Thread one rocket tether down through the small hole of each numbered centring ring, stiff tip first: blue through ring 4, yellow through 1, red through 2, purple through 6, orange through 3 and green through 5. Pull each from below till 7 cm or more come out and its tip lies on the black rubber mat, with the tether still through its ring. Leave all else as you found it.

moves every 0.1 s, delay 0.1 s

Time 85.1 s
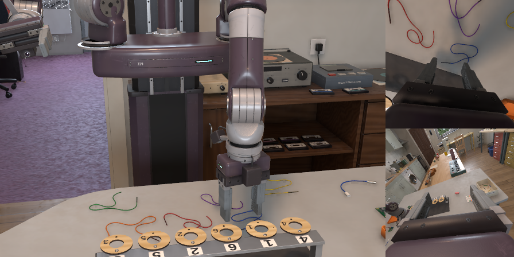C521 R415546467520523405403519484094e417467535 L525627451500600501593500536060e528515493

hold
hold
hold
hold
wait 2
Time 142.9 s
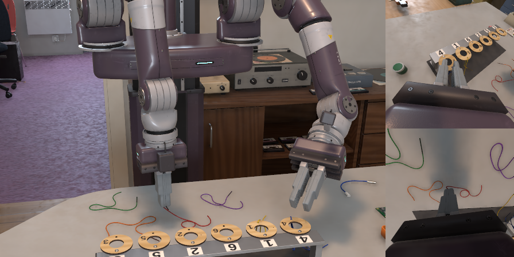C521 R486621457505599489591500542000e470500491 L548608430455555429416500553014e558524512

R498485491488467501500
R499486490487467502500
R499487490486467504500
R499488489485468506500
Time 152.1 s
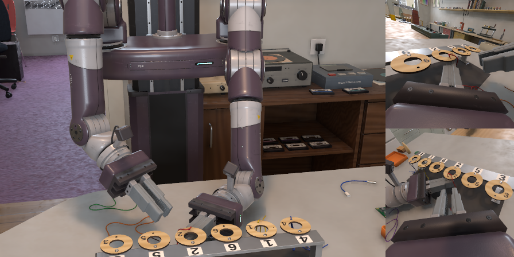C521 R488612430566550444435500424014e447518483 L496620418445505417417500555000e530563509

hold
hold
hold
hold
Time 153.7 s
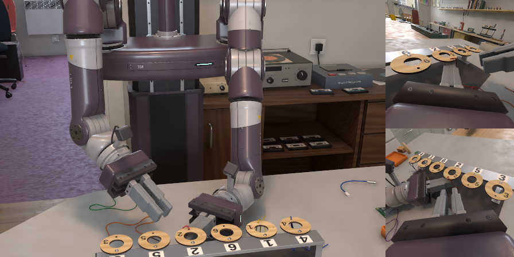C521 R488612430566550444435500424014e447518483 L496620418444505417417500556000e531563509

hold
hold
L501503502505500497500
L502507504510500493500
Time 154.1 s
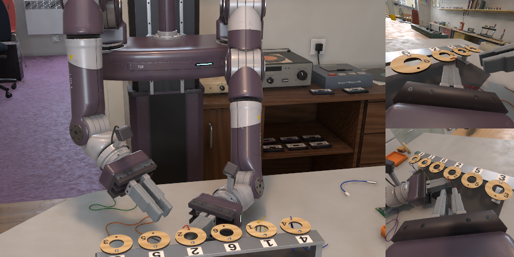C521 R488612430566550444435500424014e447518483 L496621419444506417417500556000e531563509

L504509507517500489500
L507510511522501486500
L509508514524501485500
L511507517522500486500
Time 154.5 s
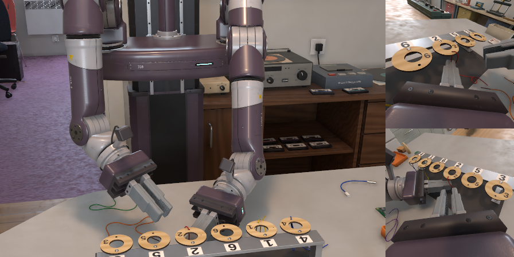C521 R488612430566550444435500424014e447518483 L499625423449541425417500556000e531545506

L513506519514500490500
L514504520
L515504522
L514502521
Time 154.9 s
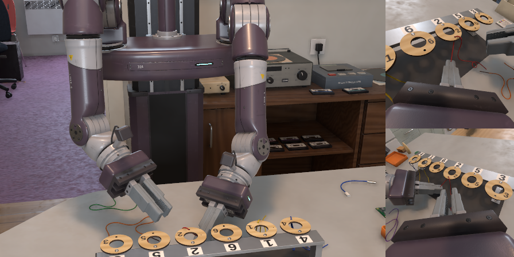C521 R488612430566550444435500424014e447518483 L504627430453554430417500556000e532538507

L511501517
L507500512
L501499501
L495499492
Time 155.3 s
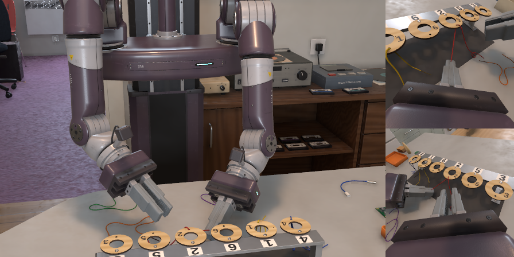C521 R488612430566550444435500424014e447518483 L508628435453554430417500556000e535536509

L493499491
L495499495500500500518
hold
hold
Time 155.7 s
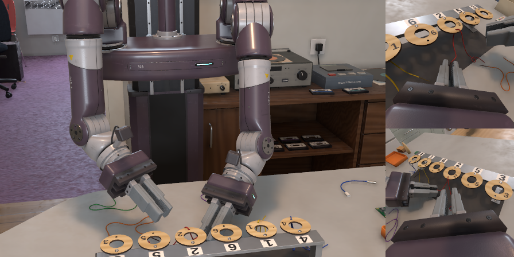C521 R488612430566550444435500424014e447518483 L506628432453554430417500556018e533537508

L500499501
L501499501
L503495505
L507490511
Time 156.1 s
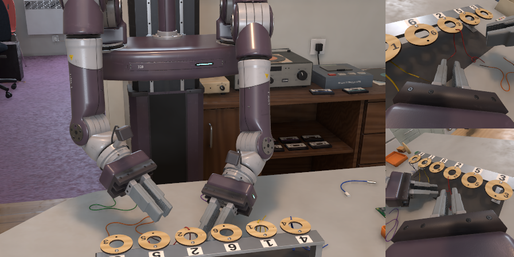C521 R488612430566550444435500424014e447518483 L506628433453554430417500556018e534537508

L511485516
L513482520
L511484518
L509487513
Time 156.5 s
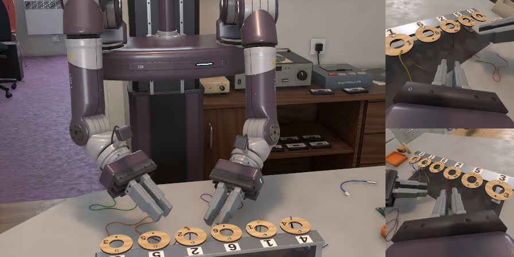C521 R488612430566550444435500424014e447518483 L511621440453554430417500556018e537528511

L504493507
L501497503
hold
hold
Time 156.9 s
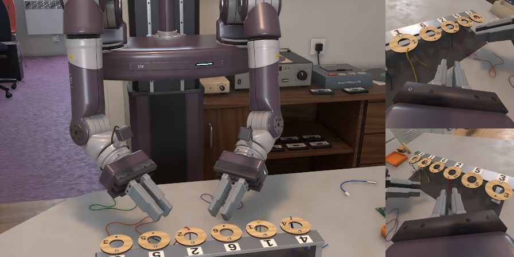C521 R488612430566550444435500424014e447518483 L512620442453554430417500556018e538526512

hold
hold
hold
hold
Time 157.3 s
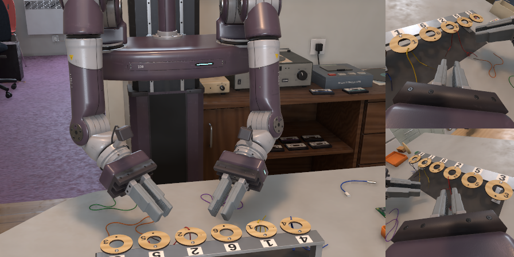C521 R488612430566550444435500424014e447518483 L512620442453554430417500556018e538526512

hold
hold
hold
hold
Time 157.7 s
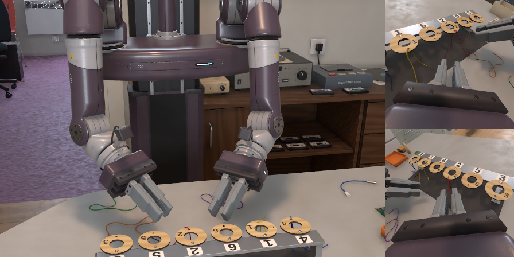C521 R488612430566550444435500424014e447518483 L512620442453554430417500556018e538526512

hold
hold
hold
hold
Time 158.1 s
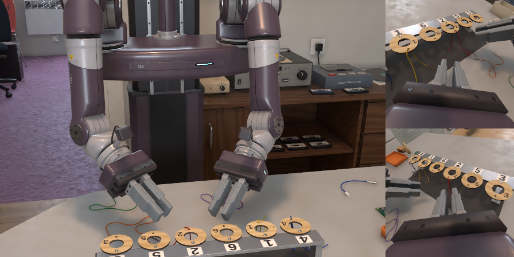C521 R488612430566550444435500424014e447518483 L512620442453554430417500556018e538526512

R500498503505503499540 L501491502501500500496
R501496506510507498540e502495502 L503481503502500500500e503480499
R504494512517513499525 L512470499502500501500
R507494518521517502500 L522467492502499501500
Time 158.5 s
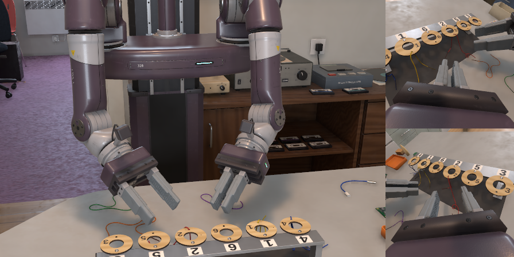C521 R488612431563554444430509429060e448516484 L513614442453555431417499556014e538522512

R511496523522521504500 L532476482501498501500
R515496526521523505500 L537488474500497500500
R517498529520525505500 L535498472499498499500
R518499531520524505500 L528502474498499499500
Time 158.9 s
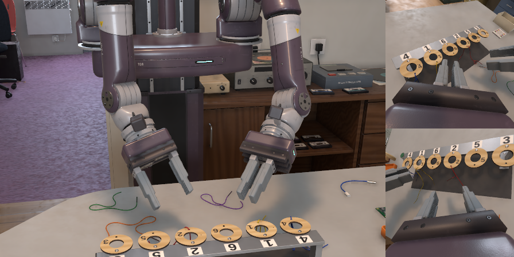C521 R493610441543573448412523459060e459503490 L527606434454556431416498554014e545516511

R521502536520521506500 L518502480
R524503540520516506500 L510501487499500499500
R526505542520510507500
R526506541520506507500 L500499499
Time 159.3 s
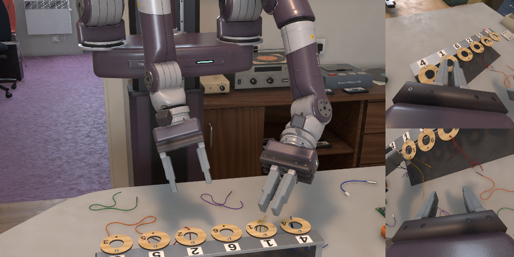C521 R503611456524589461403523492060e473496499 L534608426455555430416499554014e550521507

R522508534518508505500
R518508526515512503500
R517508523512515503500
R518511526512519505500 L499499501
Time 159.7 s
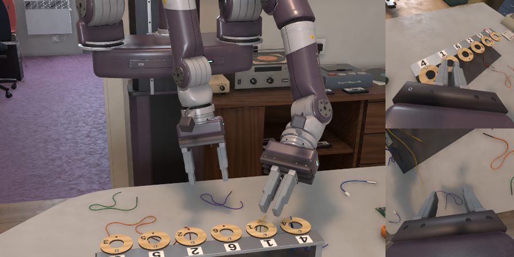C521 R512615470514598483402516514060e485497503 L534608425455555430416499554014e550521507

R519517530514522507500
R517522527512519507500
R513525521509514506500
R507522512505508504500
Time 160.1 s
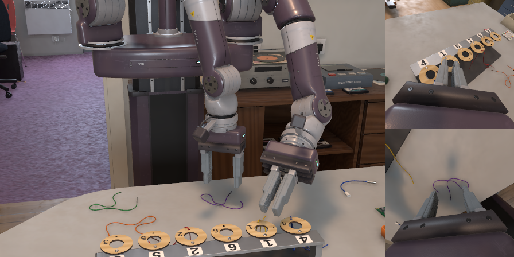C521 R520625480501600498409502542060e494507505 L534608426455555430416499554014e550521507

R503516506
R500508502
R499502501500499499500
hold
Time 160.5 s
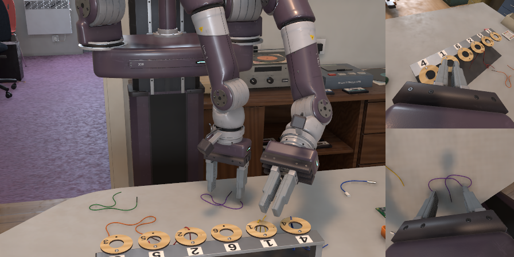C521 R521629482500600500410500544060e496511504 L534608426455555430416499554014e550521507

hold
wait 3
L498499501
hold
L498498501
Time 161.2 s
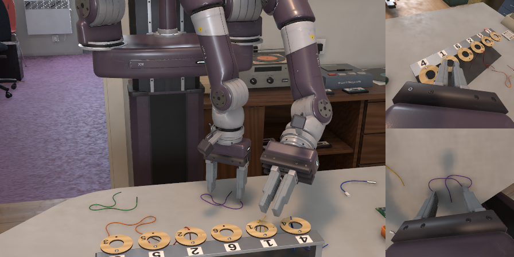C521 R521629482500600500410500543060e496511504 L534608426455555430416499554014e550521507

hold
hold
R499500501500500500460
R500501502500501500460
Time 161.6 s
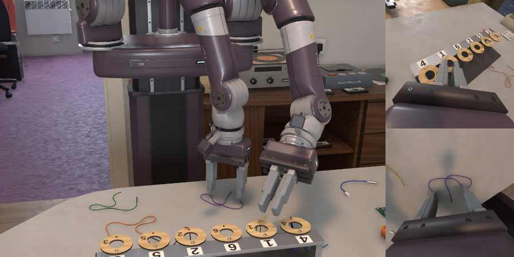C521 R521629482500600500410500543059e496511504 L533607426455555430416499554014e550521507

R501501503500501500468
R501502503
R500504502
R500504501
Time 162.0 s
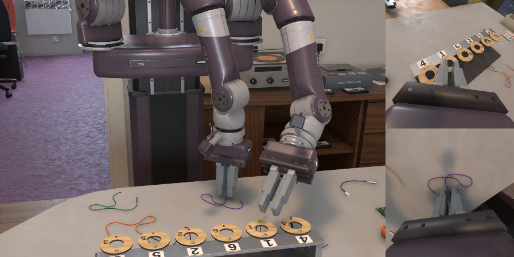C521 R521630482500600500410500544013e496512505 L533607426455555430416499554014e550521507

R499503500
R499503500
R499504501
R499503501
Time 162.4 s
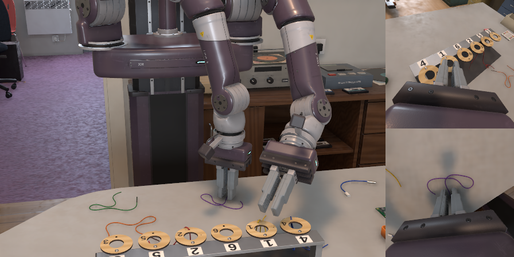C521 R521632482500600500410500544013e497514504 L533607426455555430416499554014e550521507

R499503501
R499499501
hold
hold
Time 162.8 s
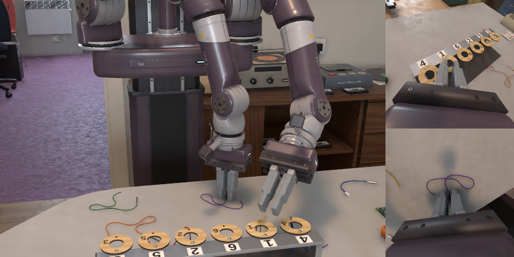C521 R521633482500600500410500544013e497514504 L533608426455555430416499554014e550521507

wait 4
R499500500500500500487
hold
hold
hold
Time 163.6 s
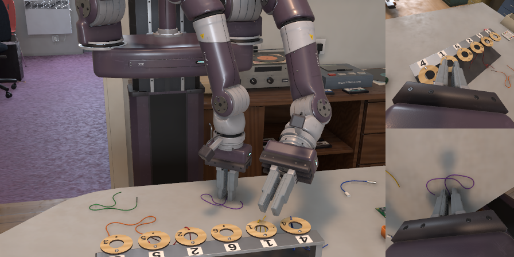C521 R521633482500600500410500544013e497514504 L533607426455555430416499554014e550521507

hold
hold
R499500501
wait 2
R499492500499500500500
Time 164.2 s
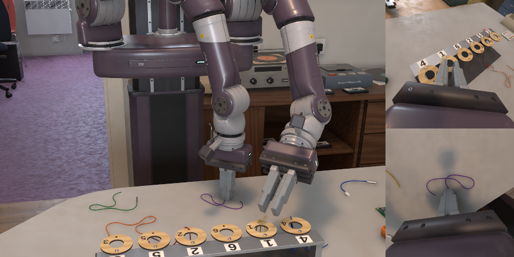C521 R521633482500600500410500544000e497514504 L533607426455555430416499554014e550521507

R499482498498499499500
R498471492494492494500
R497465486489484490500
R495466479484479489500
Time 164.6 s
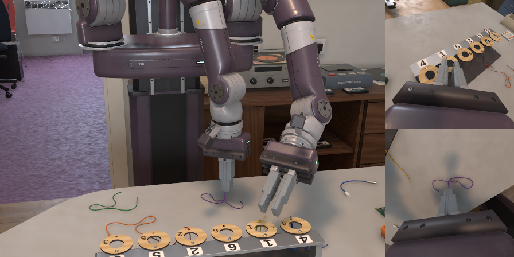C521 R521622479508599491406511533000e493503506 L534608426455555430416499554014e550521507

R495471475482478489500
R497479478484482492500
R498487483487487495500
R497490486488490497500
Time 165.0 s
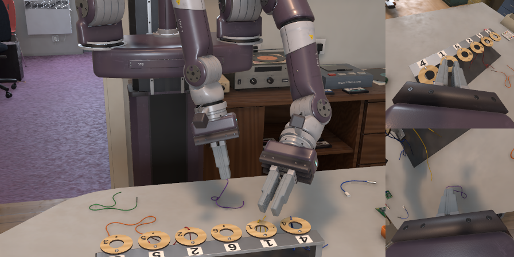C521 R520613469525593474404527503000e484497507 L533608426455555430416499554014e550521507

R497490487487490498500
R497489481484488497500
R496488473480485495500
R495488468478483491500
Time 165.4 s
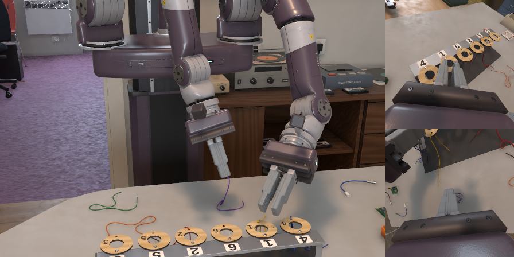C521 R519608461535584458407529479000e479497507 L533607426455555430416499554014e550521507

R495487464476483488500
R495488462476484486500
R496489461475484485500
R496492463474484484500
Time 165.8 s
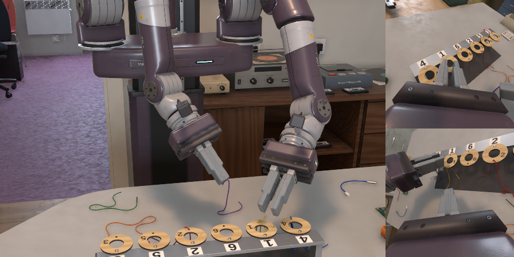C521 R517604444560558445421531447000e470506499 L533607426455555430416499554014e550521507

R496494465473485485500
R496497469472488488500
R496498475471491492500
R497500478474495494500
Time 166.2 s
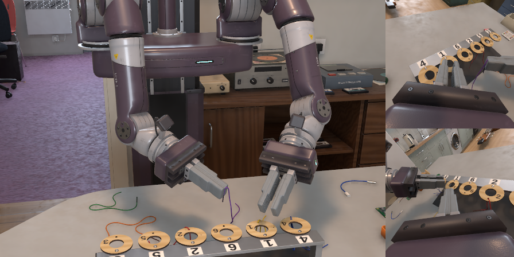C521 R515602431577524441437516424000e461525490 L533608426455555430416499554014e550521507

R499501479480498495500
R500503482486500497500
R499503489491501498500
R499502495
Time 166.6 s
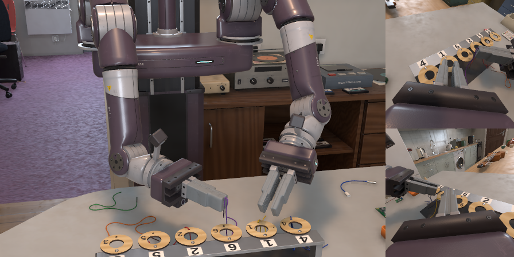C521 R515603423579506439439501421000e459538489 L533608426455555430416499554014e550521507

R500501498498500499500
Re494515519
Re488528541 Le500501498
R499498502
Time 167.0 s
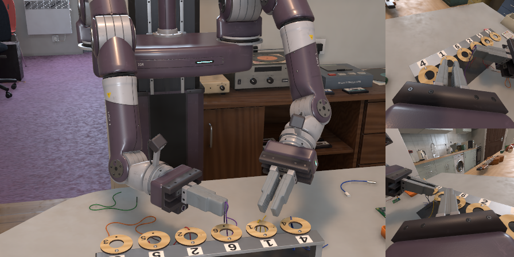C521 R515604422579505439439500421000e457545497 L533608426455555430416499554014e550521507

hold
hold
hold
hold
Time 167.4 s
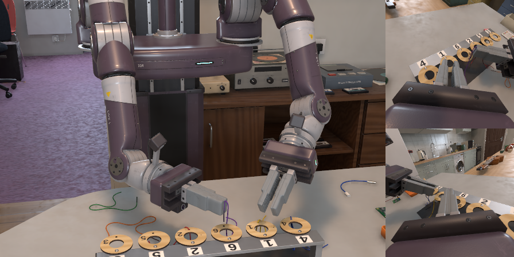C521 R515604422579505439439500421000e456547499 L533607426455555430416499554014e550521507

hold
hold
hold
hold
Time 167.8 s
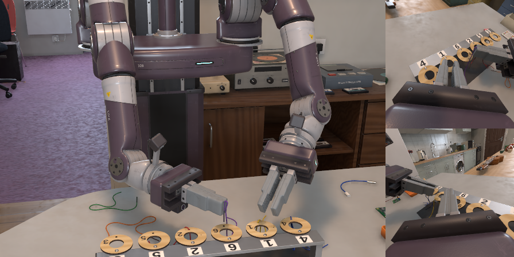C521 R515604422579504439439500421000e456547499 L533607426455555430416499554014e550521507

hold
hold
hold
hold
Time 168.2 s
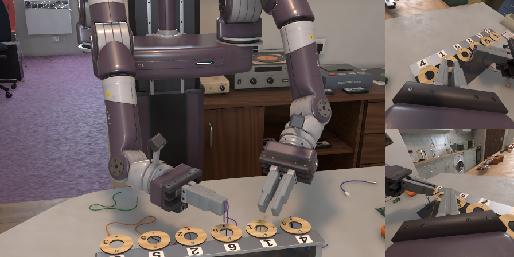C521 R515604422579504439439500421000e456547499 L533607426455555430416499554014e550521507

hold
hold
hold
hold
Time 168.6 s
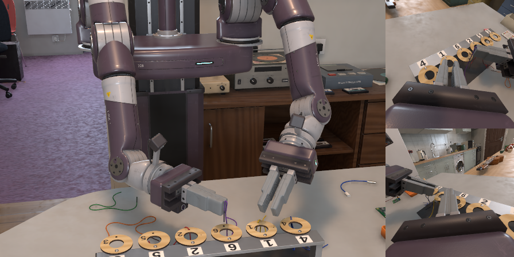C521 R515604422579504439439500421000e456547499 L533607426455555430416499554014e550521507

hold
hold
hold
hold
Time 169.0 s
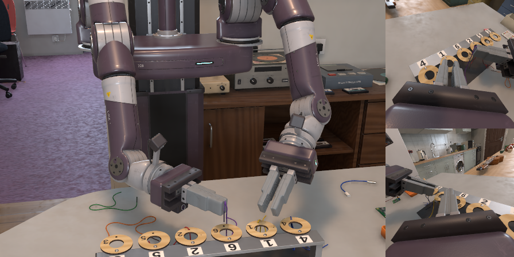C521 R515604422579504439439500421000e456547499 L533607426455555430416499554014e550521507

hold
hold
hold
hold
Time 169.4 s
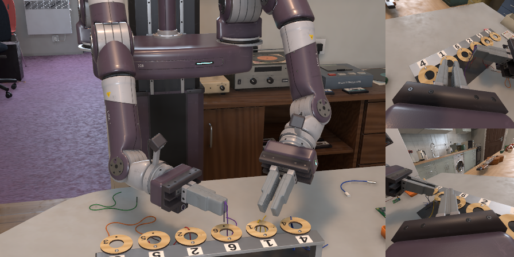C521 R515604422579504439439500421000e456547499 L533607426455555430416499554014e550521507

hold
R499499499
R499500499
R499502500
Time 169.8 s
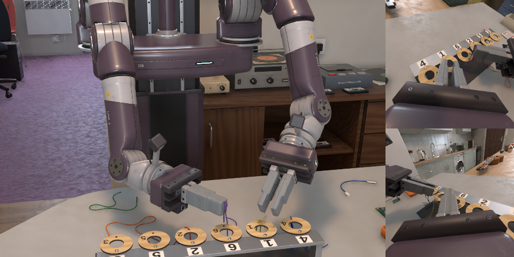C521 R515604422579504439439500421000e456547499 L533607426455555430416499554014e550521507

R500503501
R500503501
R500502501
R500502502
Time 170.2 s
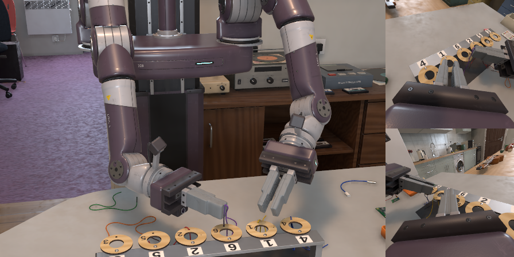C521 R515605422579504439439500421000e456549498 L533607426455555430416499554014e550521507

R500504502
R500505502
R500504502
R500504502
